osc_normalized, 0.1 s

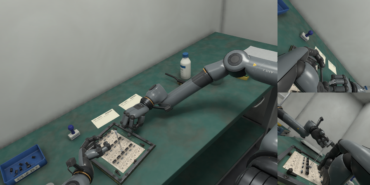R 575 247 951, -8 65 -76, -3 76 65, 0, tips 24 44 81, 23 47 124, 6 44 75, -13 40 67. L 550 368 1027, 14 -99 -2, -94 -14 31, 21, tips 17 -20 107, 26 -72 109, 6 -44 75, -13 -40 67. Camera 16 528 1607, 68 -44 -59, -62 -77 -14

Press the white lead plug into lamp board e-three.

[-0.021, -0.107, 0.056, 0.024, -0.007, -0.083, 1.00, 0.000, 0.000, 0.000, 0.000, 0.000, 0.000, 0.000, 0.000, 0.000, 0.000, 0.000, 0.000, -0.046, 0.073, 0.075, 0.000, 0.000, 0.000, 0.55, 0.000, 0.000, 0.000, 0.000, 0.000, 0.000, 0.000, 0.000, 0.000, 0.000, 0.000, 0.000]
